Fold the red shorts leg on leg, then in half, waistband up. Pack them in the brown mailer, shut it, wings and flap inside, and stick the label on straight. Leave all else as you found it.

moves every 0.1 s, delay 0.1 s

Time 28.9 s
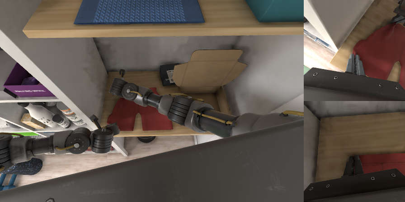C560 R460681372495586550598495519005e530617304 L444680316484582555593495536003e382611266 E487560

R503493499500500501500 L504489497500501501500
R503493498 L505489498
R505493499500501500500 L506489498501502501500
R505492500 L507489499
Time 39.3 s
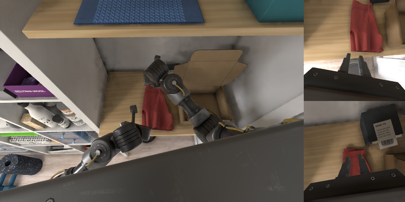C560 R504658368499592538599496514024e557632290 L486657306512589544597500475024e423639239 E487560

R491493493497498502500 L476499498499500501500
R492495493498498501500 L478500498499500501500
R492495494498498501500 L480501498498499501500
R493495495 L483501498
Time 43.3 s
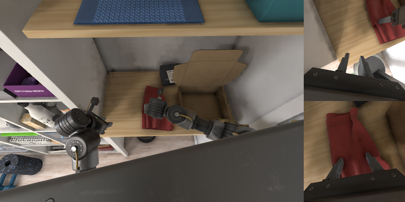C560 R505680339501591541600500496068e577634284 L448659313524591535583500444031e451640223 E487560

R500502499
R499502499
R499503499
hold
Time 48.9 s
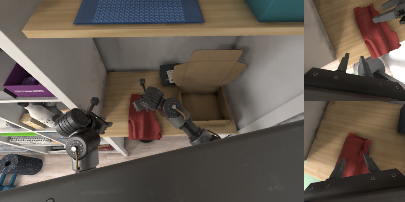C560 R486666343474589538583501556056e556639270 L448659313524591535583500444031e451640223 E487560

R499500511502483498500
R499500510502484498500
R499500505502490499500e483494515
Re498495521
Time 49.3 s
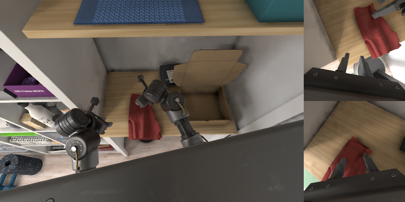C560 R486666348466588533566497575053e544639266 L448659313524591535583500444031e451640223 E487560

R501500500e504495523
Re505495524
Re505494525
R500500503500494499500
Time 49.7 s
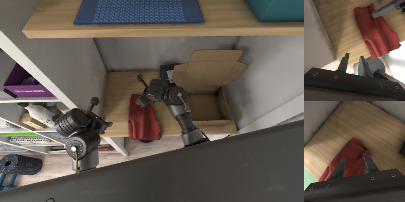C560 R486666348466588533564496577053e545638271 L448659313524591535583500444031e451640223 E487560

R500501507501488498500
R498500505501489499500e497491527
Re512492532
Re521492534
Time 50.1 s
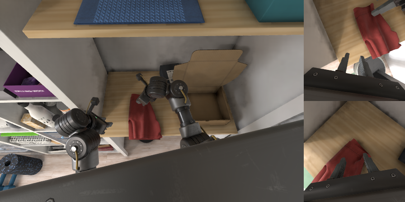C560 R486667351463588530554494584053e543636276 L448659313524591535583500444031e452640223 E487560

Re524492534
Re525490535
Re526487536
Re526485536
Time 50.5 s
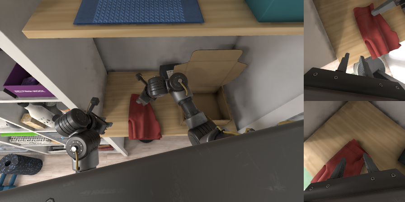C560 R485666351463588530553494584053e552634287 L448659313524591535583500444031e451640223 E487560

Re524483535
Re522481534
Re521478534
Re518476534
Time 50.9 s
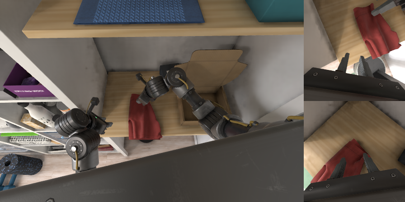C560 R486666351463588530554494584053e563628298 L448659313524591535583500444031e451640223 E487560

Re515475533
R499500500500497500497e512475531
R499501504501491499500e507477526
R500501507501486498500e503481520
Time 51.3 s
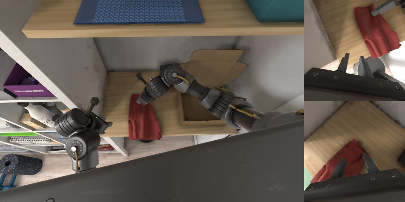C560 R485666351463588529552494585053e571619310 L448659313524591535583500444031e451640223 E487560

R499501507502484498500
R499502506502484498500
R499502505502485498500
R499502504501486499500
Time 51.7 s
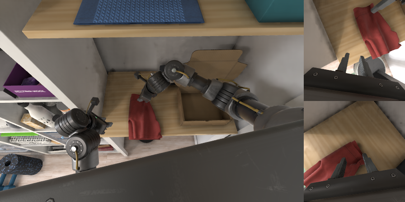C560 R485667355460589522530490595050e573613317 L448659313524591535583500444031e451640223 E487560

R499503504501486499497
R499504504501487498500
R499503503502489498500
R499503501501490499500
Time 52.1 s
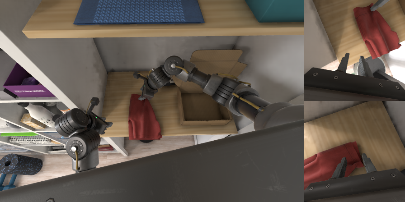C560 R485669357458589516512488599047e572610319 L448659313524591535583500444031e451640223 E487560

R500503501501491499500
R500502501501493499500
hold
R500501499500499500500
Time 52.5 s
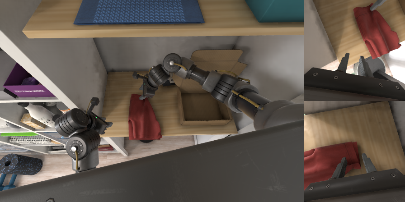C560 R485670358457590512499486599047e571608321 L448659313524591535583500444031e451640223 E487560

hold
hold
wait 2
R500500497
hold
